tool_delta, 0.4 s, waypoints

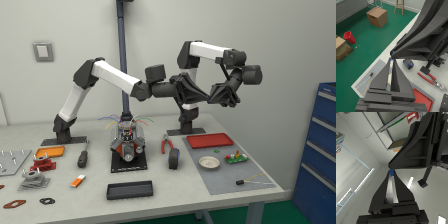R 134 249 794, 86 -19 -47, 40 -31 86, 9. L 151 260 799, -56 54 -63, -63 22 75, 8. Camera 532, 0 35 93, 100 0 0

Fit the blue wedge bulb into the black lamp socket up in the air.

R500500500500500500495 L500500500500499501512
